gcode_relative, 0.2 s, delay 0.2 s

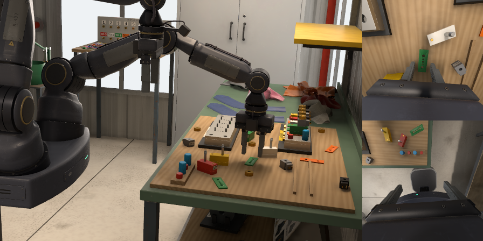R 378 -9 285, 0 0 -100, 0 -100 0, 110. L 664 201 48, 0 0 -100, 97 -24 0, 40. Base. Camera 626 -1330 562, -12 96 -27, 99 13 4

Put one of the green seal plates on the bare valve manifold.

T2 G91 G1 X0.6 Y1.2 Z-6.8
